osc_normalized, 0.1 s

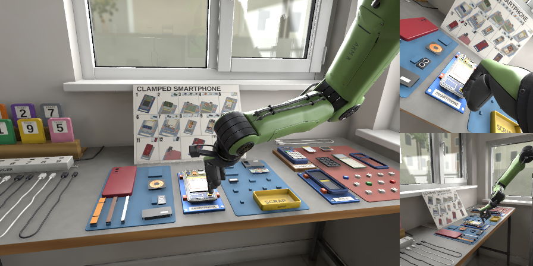R 256 -422 38, 1 0 -100, 0 -100 0, 0, tips 21 44 81, 17 49 124, 6 44 74, -10 40 66. Base. Camera 383 94 375, -16 -93 -32, -99 17 2

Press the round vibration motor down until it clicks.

[0.005, 0.000, 0.022, 0.000, 0.000, 0.000, 1.00, 0.000, 0.000, 0.000, 0.000, 0.000, 0.000, 0.000, 0.000, 0.000, 0.000, 0.000, 0.000, 0.000, 0.000, 0.000]
